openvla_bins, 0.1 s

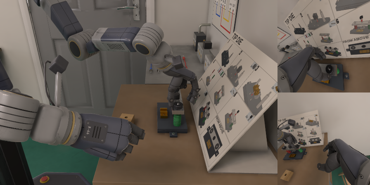R -29 90 527, 26 27 93, 95 12 -30, 31, tips 15 15 125, 15 79 125, 6 44 74, -10 40 66, -21 39 60. L 139 24 766, 3 89 45, -89 22 -39, 58, tips 14 -6 124, 23 -79 125, 6 -79 126, -10 -40 66, -21 -39 59. Base. Camera 468, -3 -89 -45

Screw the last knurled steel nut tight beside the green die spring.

128 128 128 128 128 128 83 128 128 128 128 128 128 128 128 128 128 128 128 128 128 128 131 126 132 128 128 128 127 128 126 128 128 128 128 128 128 128 128 128 128 128 128 128 128 128 128
